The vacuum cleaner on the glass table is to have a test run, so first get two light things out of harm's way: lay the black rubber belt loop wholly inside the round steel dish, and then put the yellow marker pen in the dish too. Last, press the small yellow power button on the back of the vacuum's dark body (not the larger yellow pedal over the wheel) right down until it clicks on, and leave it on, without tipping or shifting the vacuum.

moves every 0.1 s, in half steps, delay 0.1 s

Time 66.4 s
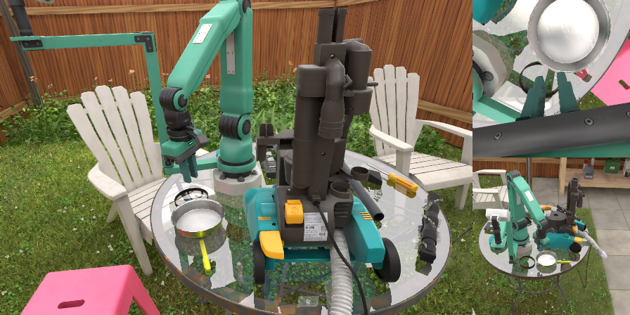C525 R461595416506599509450511414018

R443588542497476493500
R459568534497482495500
R475544521498488498500
hold
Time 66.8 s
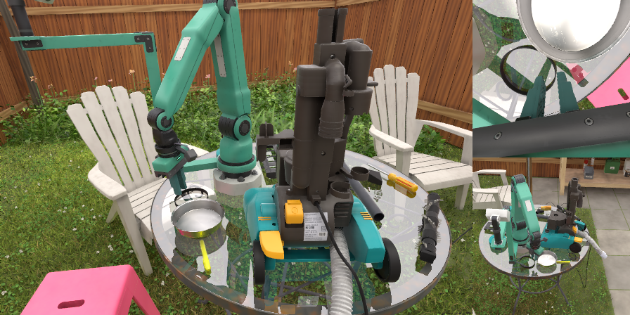C525 R452607423509599508461511409018

hold
hold
hold
hold
R500516500500502502500
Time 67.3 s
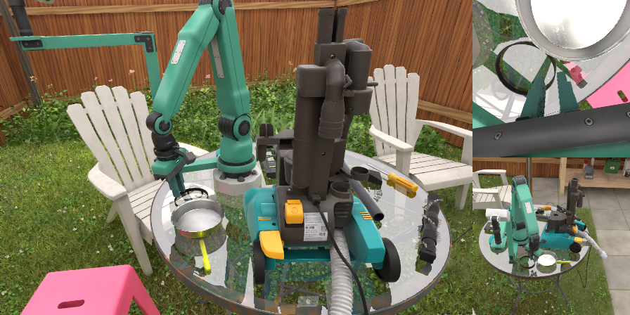C525 R451610424509599508464511407018

R500532500500506502500
R498554502500508502500
R498566502500508502500
R498566502498506502500
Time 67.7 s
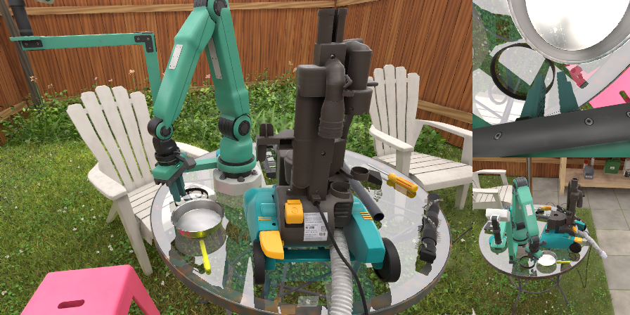C525 R451615424509599508461510408018

R500556500
R500538500
hold
hold
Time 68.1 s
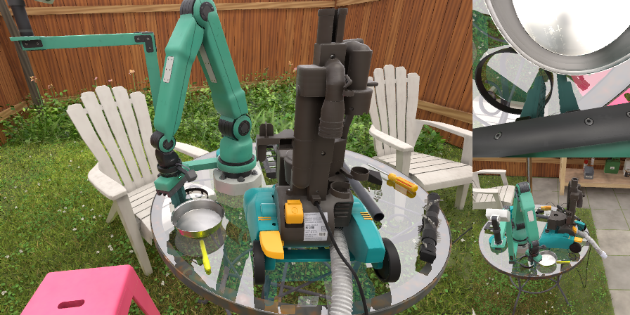C525 R451623424508599507460510409018

R500502500500500500482
hold
hold
hold
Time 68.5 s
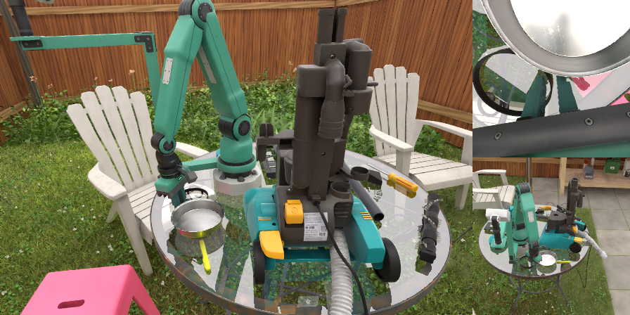C525 R451624424508599507460510409006

hold
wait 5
R502500502
hold
hold
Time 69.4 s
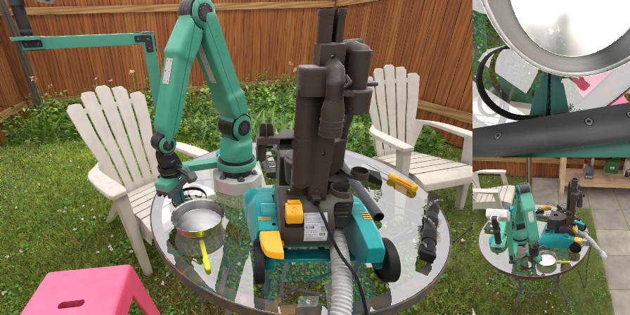C525 R451624424508599507460509409002

R500500500
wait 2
R500494500500494500500
R502488502500490498500
R501474504500484498500
R501456504500482498500
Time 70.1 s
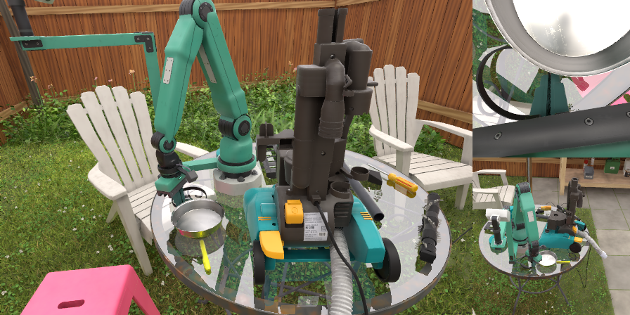C525 R451623424508599507462509408002

R500426498
R504404486500498502500
R512416459499514506500
R520446432499530508500
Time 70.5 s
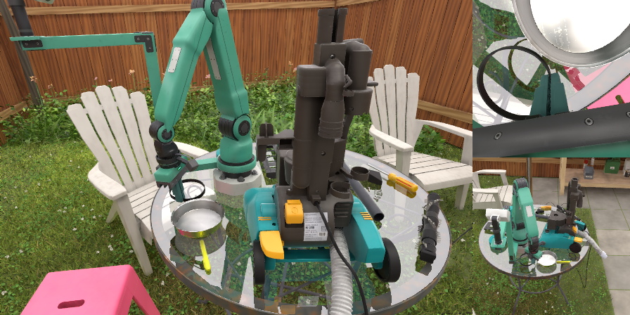C525 R451614424508599507468509406002

R527478411499542510500
R529494401496548512500
R529502399494548511500
R528504403493546509500
